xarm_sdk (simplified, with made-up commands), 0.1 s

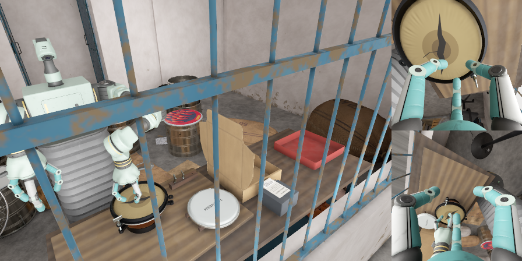R 611 -163 366, 0 0 -100, -99 11 0, 74, tips 0 -45 146, 39 22 147, -39 22 147. L 567 92 187, -1 1 -100, 97 24 0, 41, tips 0 29 147, 25 -14 147, -25 -14 146. Base. Camera 1303 -79 822, -74 49 -46, 57 82 -6
right.set_servo_cartesian([611.4, -163.1, 365.8, -179.8, -0.2, -96.2])
right.set_gripper_position(440)
right.move_thumb(0.0, -44.9, 146.4)
right.move_index(38.8, 22.3, 146.7)
right.move_middle(-38.8, 22.3, 146.7)
left.set_servo_cartesian([567.2, 91.9, 186.8, -179.8, -0.8, 104.2])
left.set_gripper_position(248)
left.move_thumb(0.0, 28.6, 146.9)
left.move_index(25.1, -14.3, 146.5)
left.move_middle(-24.7, -14.4, 146.5)
base.move(0.0, 0.0, 0.0)

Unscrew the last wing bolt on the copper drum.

right.set_servo_cartesian([611.5, -163.6, 365.7, -179.9, -0.2, -96.2])
right.set_gripper_position(443)
right.move_thumb(0.0, -44.6, 146.4)
right.move_index(38.8, 22.9, 146.7)
right.move_middle(-38.8, 22.9, 146.7)
left.set_servo_cartesian([586.8, 46.5, 187.4, -180.1, -0.2, 92.7])
left.move_thumb(0.0, 28.8, 146.0)
left.move_index(24.4, -14.0, 146.4)
left.move_middle(-24.9, -14.4, 146.4)
base.move(0.0, 0.1, 0.0)
